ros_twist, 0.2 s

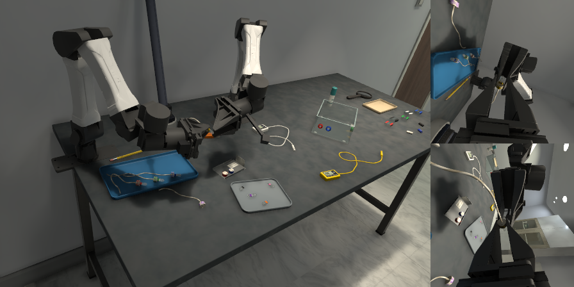R 309 -32 177, 16 98 -12, 6 11 99, 16. L 334 -9 176, 1 -99 -17, 15 -16 97, 22. Camera 941 -508 634, -65 54 -54, 57 81 12

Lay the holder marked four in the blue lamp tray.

right_twist: {linear: {x: 0.002, y: -0.026, z: 0.028}, angular: {x: -0.21, y: -0.41, z: 0.22}}
right_gripper: {position: 0.011}
left_twist: {linear: {x: 0.042, y: 0.031, z: 0.040}, angular: {x: 0.22, y: 0.03, z: 0.19}}
left_gripper: {position: 0.022}
